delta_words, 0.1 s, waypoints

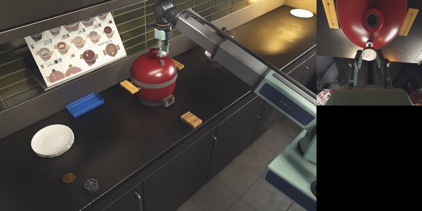R 24 701 1233, 0 100 0, 65 0 76, 38. Base. Camera 1028, 0 65 76, 100 0 0

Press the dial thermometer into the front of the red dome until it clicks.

R left 4 down 15 away 3 tipaway 0 close 10 B500500500
